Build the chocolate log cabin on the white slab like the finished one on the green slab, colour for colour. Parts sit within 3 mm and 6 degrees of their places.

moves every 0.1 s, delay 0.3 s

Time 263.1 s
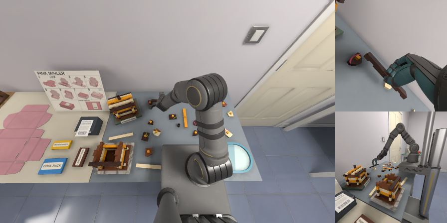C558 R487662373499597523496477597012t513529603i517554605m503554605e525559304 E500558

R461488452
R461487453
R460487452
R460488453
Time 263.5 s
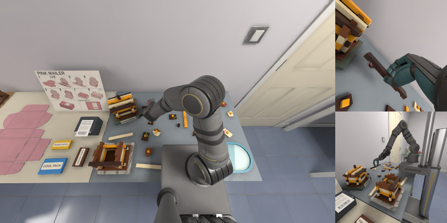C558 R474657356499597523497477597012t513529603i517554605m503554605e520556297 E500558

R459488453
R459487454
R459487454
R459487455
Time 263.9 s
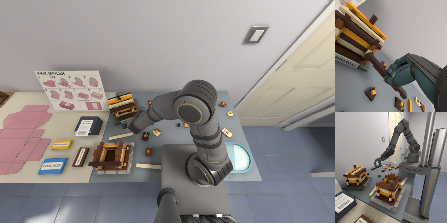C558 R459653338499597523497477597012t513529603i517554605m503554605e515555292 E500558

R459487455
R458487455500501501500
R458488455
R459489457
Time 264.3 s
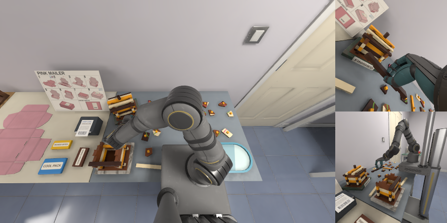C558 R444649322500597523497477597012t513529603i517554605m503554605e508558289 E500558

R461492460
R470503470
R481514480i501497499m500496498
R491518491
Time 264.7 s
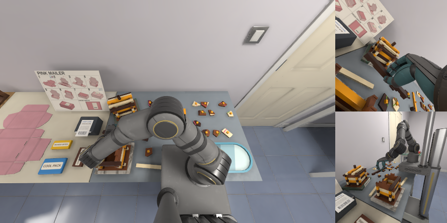C558 R429644305500597523498477597012t513529603i517554605m503554605e498564286 E500558

R497515497
R500510500
R501506501
R501503501
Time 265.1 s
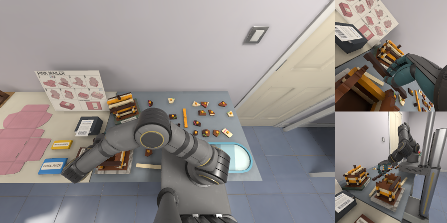C558 R420648296500597523498477597012t513529604i518553605m503554605e490571282 E500558

hold
hold
hold
hold
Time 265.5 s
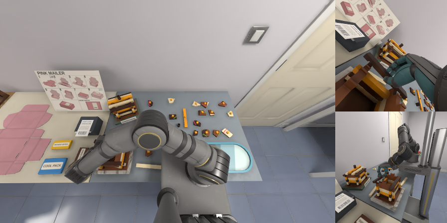C558 R420651296499597523498477597012t513529604i518553605m503554605e489572282 E500558

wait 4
R502499501
hold
hold
R501499501
hold
hold
R501493501
R501487501501500500500
R501482500504499499500
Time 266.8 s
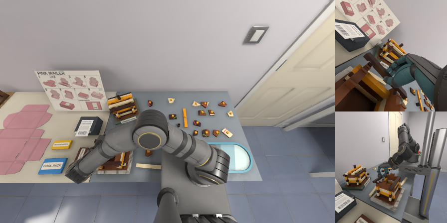C558 R420651296499597523498477597012t513529604i518553605m503554605e489572283 E500558

R501484499508498499500
R500491497511498499500
R501499497513498499500
R501507497513498498500
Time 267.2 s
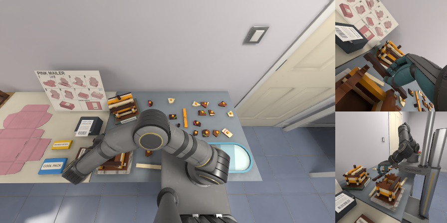C558 R420646297500597525497475597012t513529604i518553605m503554605e490571282 E500558

R501510498511498499500
R501512499507499499500
R501510500
R501508501
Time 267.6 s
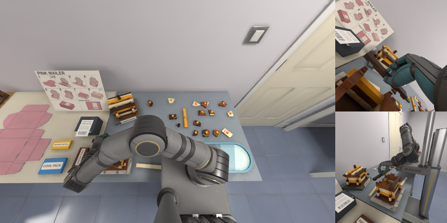C558 R420646296501592540494460592012t513529604i518553605m503554605e488572278 E500558

R501505501
hold
hold
hold
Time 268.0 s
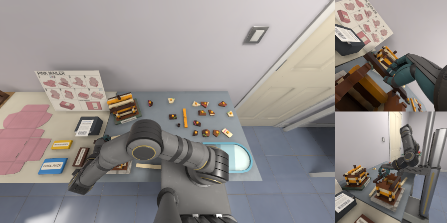C558 R420650296501590544493456590012t513529604i518553605m503554605e485575277 E500558

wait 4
R501502498501499500500
R501504496
R501507496e496507501
R501508499
R501509501
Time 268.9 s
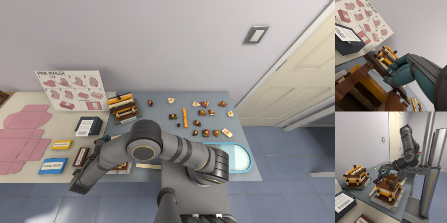C558 R420651295501590544493456590012t513529604i518553605m503554605e485576276 E500558

R501508501
R501505500500500501500t501505499i499498499m501497499
hold
hold
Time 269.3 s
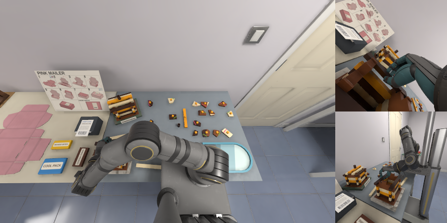C558 R420654294500589545492455589012t513529604i518553605m503554605e484578277 E500558

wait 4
Rt500502500i500498500m500498500
Rt500499500i501500500m500499500
Ri500501500m500501500
Rt500498500i500502500m500502500
Rt500498500i500503500m500503500
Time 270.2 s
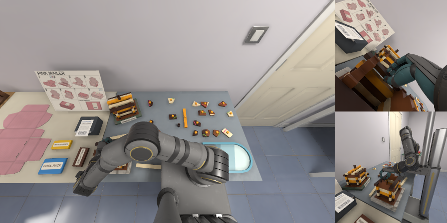C558 R420655294500589545493455589013t513529604i518554605m503555605e483579277 E500558

Rt500497500i500504500m500504500
Rt500497500i500504500m500505500
Rt500497500
Rt500496500m500501500
Rt500496500m500499500
Rt500496500i500499500
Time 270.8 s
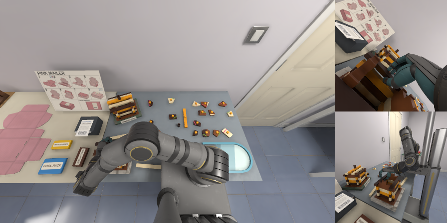C558 R420655294500589545492455589022t513525604i518559605m503560605e483579277 E500558

R501499501
R501495501i500500501
R501488501t500499501
R501479501500498500500
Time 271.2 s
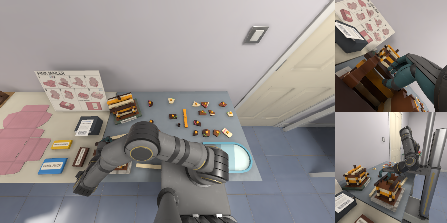C558 R420655294500589545492455589026t513521604i518559605m503560605e483579277 E500558

R502472502499494499500
R502473504498489499500
R502480505498485498500
R502489506498482498500
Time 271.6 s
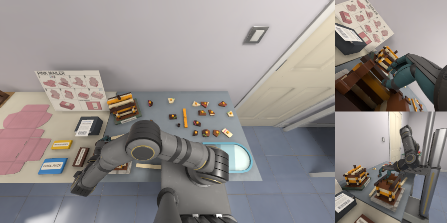C558 R420651294499589545491455589027t513519605i518559606m503559605e484577277 E500558

R502496506498481498500
R502499506497481497500
R502501506497481497500
R502502506498481497500
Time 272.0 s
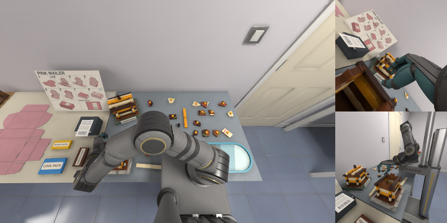C558 R420644296493591542473458587027t513519605i518559606m503559605e491568279 E500558

R503502506498480497500
R503502506498481497500
R502502506498481497500
R502502506498481497500
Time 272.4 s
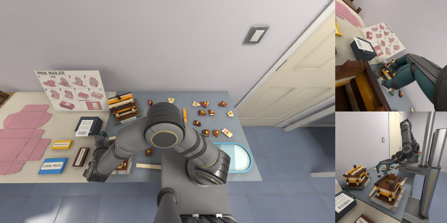C558 R420645297487592537452462579027t513520605i518559606m503559605e498562281 E500558

R502502506499480497500
R502502506499480497500
R502502506499481497500
R501502506499481497500
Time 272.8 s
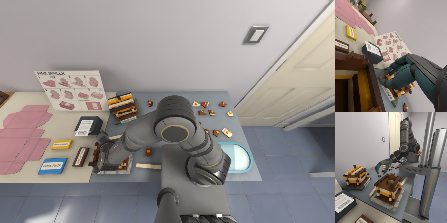C558 R420646299483593531433465566027t513520605i518559606m503559605e504558283 E500558

R502502506499481497500
R501502506500481497500
R502502506500481496500
R502502505500481496500
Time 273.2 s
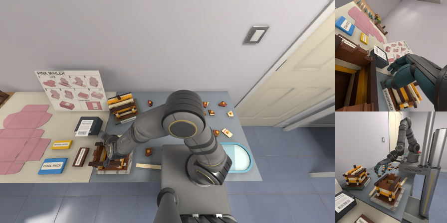C558 R420647301479594526418469548027t513520605i518559606m503559605e509556285 E500558

R502502506500480497500
R502502506501480497500
R502503506501481497500e510508526
R502502506501481497500e511510529
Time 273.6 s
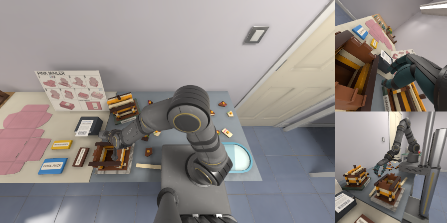C558 R421648302478595521407473527027t513520605i518559606m503559605e512555287 E500558

R501502506501481497500e512513531
R501502506501481497500
R501502506502481497500
R502502506502481498500
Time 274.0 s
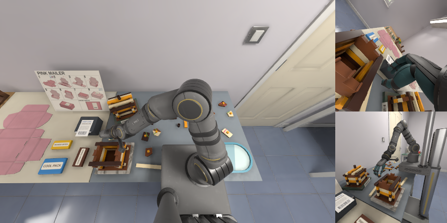C558 R421649304478596517403477503027t513520605i518559606m503559605e516557296 E500558

R502501506502480498500
R502502505502480498500
R502502505502481497500e500510511
R501502505502481498500e496508507
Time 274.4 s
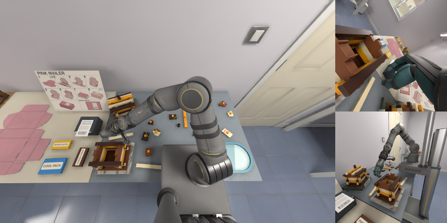C558 R421650306477596514404480479027t513520605i518559606m503559605e519562304 E500558

R501502505502481498500e494507504
R501502505502480498500e492507503
R502502505503481498500e491507502
R502502505503481499500e490506501
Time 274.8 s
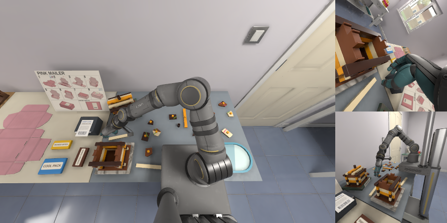C558 R421651307477597511411484456027t513520605i518559606m503559605e520566309 E500558

R502502505503481499500e488506500
R501502505503481499500e487506499
R501502506504481499500e486507498
R501502505504481499500e486508498
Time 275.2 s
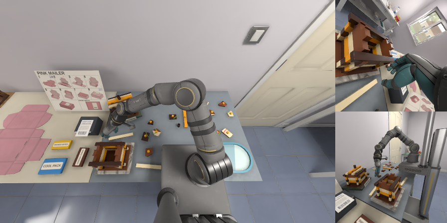C558 R422652309477597509424488436027t513520605i518559606m503559605e517568310 E500558

R502502505503481499500e485508498
R502501504503484500500e487506498
hold
hold
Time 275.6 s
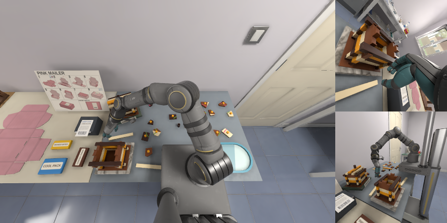C558 R422653311476597508442492419027t513520605i518559606m503559605e512570310 E500558

hold
R501501502501493500500
R501502504502487500500e488508498
R501503505503482500500e484510496
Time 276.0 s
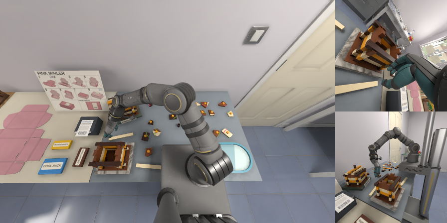C558 R422653311475597507451494413027t513520605i518559606m503559605e509572309 E500558

R501502505503481500500e483510494
R502503505504480501500e483511495
R502504505504481501500e483512495
R502507505503481501500e483514496
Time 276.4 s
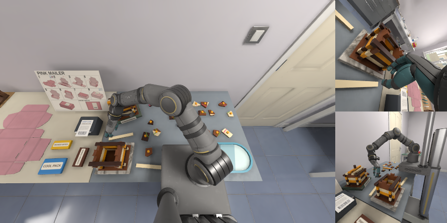C558 R422654313474596505465496406027t513520605i518559606m503559605e506574309 E500558

R501508505503481501500e483516496
R502511505503480501500e483518496
R502514505503481502500e483520496
R502520505503481502500e483523495
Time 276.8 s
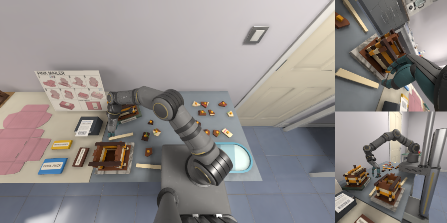C558 R422656314472596503489500401027t513520605i518559606m503559605e500578307 E500558

R501527505503483502500e482527495
R501533503502487501500e483528495
R501537502501492501500e485527494
R501532501501496501500e488521494
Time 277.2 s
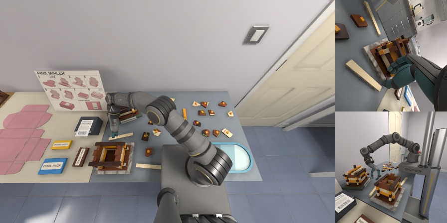C558 R422662316470595499513503401027t513520605i518559606m503559605e494585306 E500558

R501524500e491515495
R501512500e494508496
R501505500500500500500e498504498
hold
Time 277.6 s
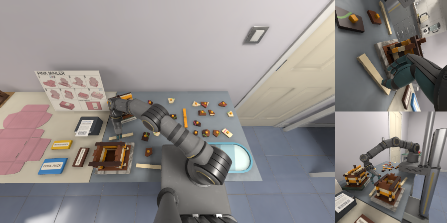C558 R422674317469595498523505403027t513520605i518559606m503559605e489595304 E500558

hold
hold
hold
hold
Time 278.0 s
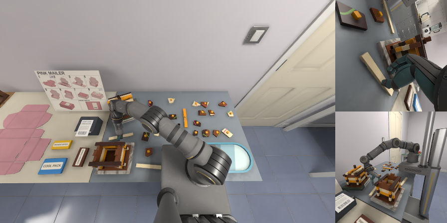C558 R422677316469595498523505403027t513520605i518559606m503559605e487597303 E500558

R500505500
R499511500
R498516500e494516496
R498517500500501500500t500504500i500496500m500498500e494516495
R499514500t500506500i500494500m500495500e496513497
R500509500t500506500i500494500e498508498
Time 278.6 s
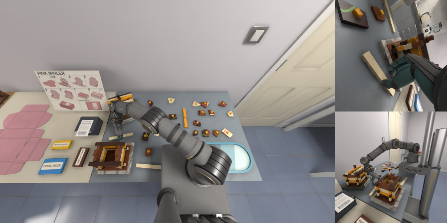C558 R422679316469595498523505403027t513520605i518559606m503559605e487599303 E500558

Rt500505500i500494500m500495500
Rt500500499i500499499m500495500
Rt500503499i500498499m500501500
Rt501508498i500496499m500500499
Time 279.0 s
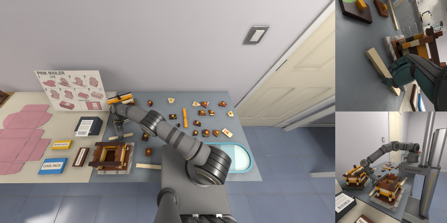C558 R421684316469595498522505403018t513524605i518554606m503555605e485603302 E500558

Rt501512497i500493499m500499499
hold
Rt501509498
R501499500
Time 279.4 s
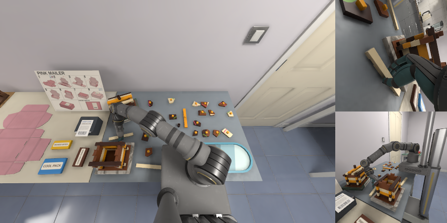C558 R421684316469595498522505403017t513525605i518554606m503554605e485603302 E500558

R501494500
R501486501
R501473500
R501461500
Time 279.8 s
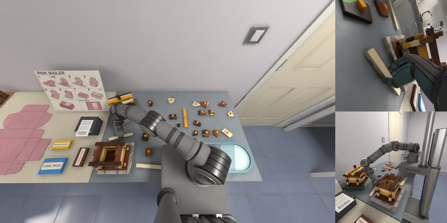C558 R421684316469595498522505403016t513525605i518553606m503554605e485603302 E500558

R501450497
R501443494500501500500
R501440488500503500500
R501442481500505500500
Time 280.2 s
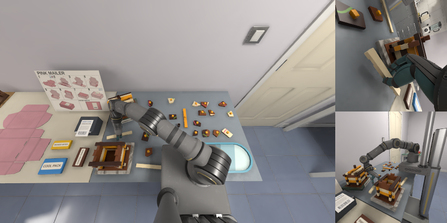C558 R421674316469595498522505403016t513525605i518553606m503554605e486597301 E500558

R501447471500507500500
R500455461499509500500
R500465453499511500500
R501476450499512500500
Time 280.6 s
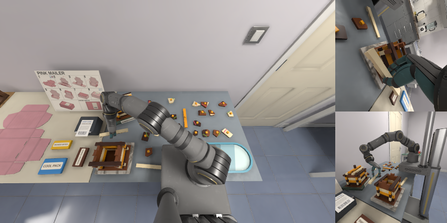C558 R421653312468595500518506402016t513525605i518553606m503554605e489582296 E500558

R501493459500510500500
R501508473500507499500
R501516487
R501514496
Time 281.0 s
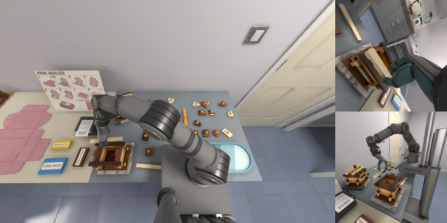C558 R421642295468595504505505400016t513525605i518553606m503554605e495567287 E500558

R501509499
R501505501
R501503501
R501501501
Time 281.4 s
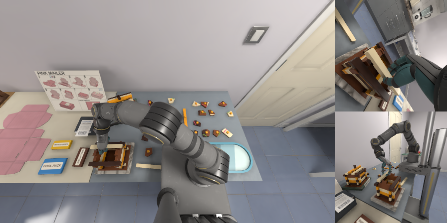C558 R421647290470595505500505400016t513525605i518553606m503554605e496565283 E500558

hold
hold
hold
hold
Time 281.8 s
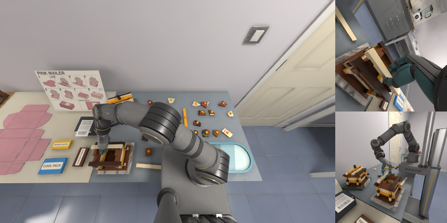C558 R421648290470595505500505400016t513525605i518553606m503554605e495565284 E500558

hold
R501500501497501502500
R501501502495502503500
R501502500494503502500
R501503498496502501500
R501504497
R501505498
R501506500t502509498i499492497m500497499
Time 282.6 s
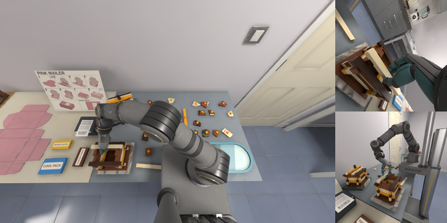C558 R421648290468595501498501400016t513525605i518553606m503554605e496566285 E500558

R501506500
R501505501
hold
hold
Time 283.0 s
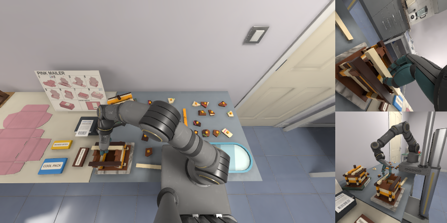C558 R421650289467595500497499400016t513525605i518553606m503554605e495566286 E500558

hold
hold
hold
hold
Rt501505499i500497499m500499500
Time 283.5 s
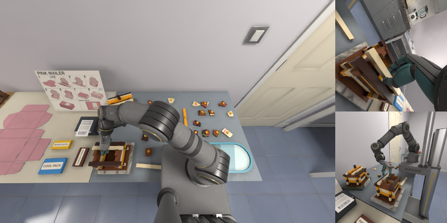C558 R421651289467595500497499400017t512524605i518554606m503554605e495567286 E500558

Rt499500500i500499500m500499500
Rt500499500i500501500m500501500
Rt500498500i500501500m500502500
Rt501498500i500502500m500503500
Rt501497500i500503500m500503500
Rt500496500i500505500m500504500
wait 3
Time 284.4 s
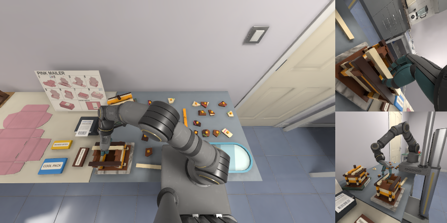C558 R421652290467595500497499400023t513521605i518556606m503557605e495567286 E500558

R501499500
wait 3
R501495501
R501488501
R501481501
R501477500
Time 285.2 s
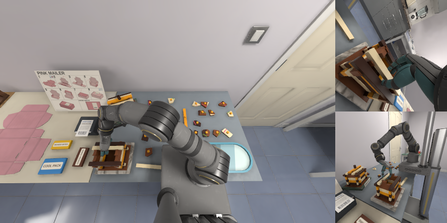C558 R421652289467595500497499400029t512519605i518560606m503560605e495567286 E500558

R501479500
R501487500
hold
hold
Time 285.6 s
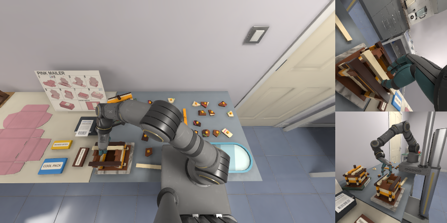C558 R421646290467595500497499400029t512519605i518560606m503560605e496565285 E500558

hold
B496498500
B485493500
B473486501
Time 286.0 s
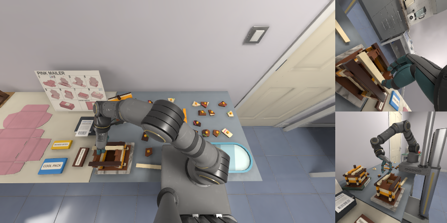C558 R421643289467595500497499400029t512519605i518560606m503560605e497564284 E500558

B467483501
B472485501
B485492500
hold
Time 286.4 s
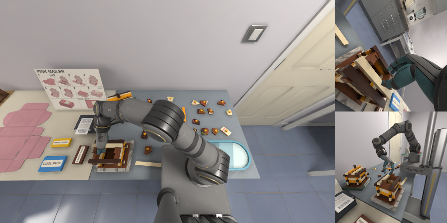C558 R421643289468595500497499400029t512519605i518560606m503560605e498564283 E500558

R500500505499500500500
hold
hold
R501499499
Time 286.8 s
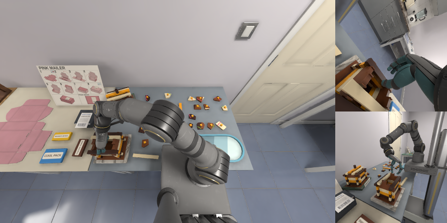C558 R421643290467595500497499400029t512519605i518560606m503560605e497564285 E500558

hold
hold
hold
R504493500
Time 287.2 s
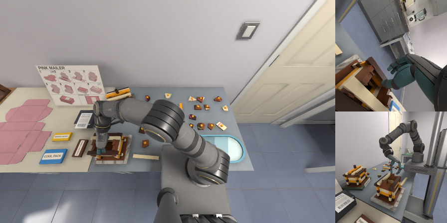C558 R421643289467595500497499400029t512519605i518560606m503560605e497564285 E500558

R508489500500500499500
R520492498500501498500
R533500496500501497500
R544513495500501496500
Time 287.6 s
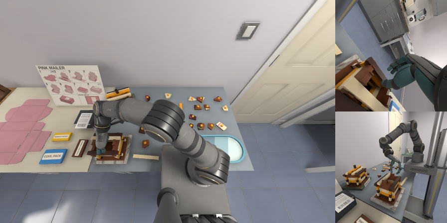C558 R421642289467595500497499400029t512519605i518560606m503560605e497564284 E500558

R550522495500501495500
R552529495500502494500
R553532494500502494500
R552535494500501495500
